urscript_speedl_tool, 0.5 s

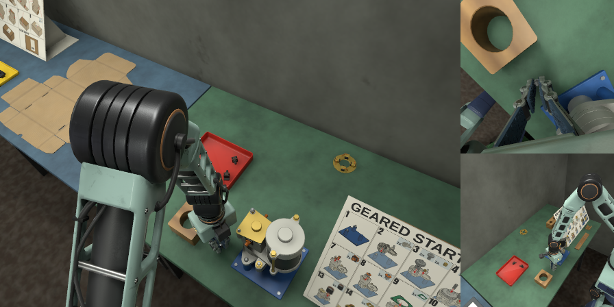R -109 847 348, -1 100 -1, 83 1 56, 10. Base. Camera 1719, -8 79 61, 100 10 0

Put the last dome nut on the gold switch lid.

speedl(in_tool([-0.002, 0.002, -0.048, 0.00, 0.00, -0.22]), a=5)
rq_move(243)
set_base([0.000, 0.000, 0.000])
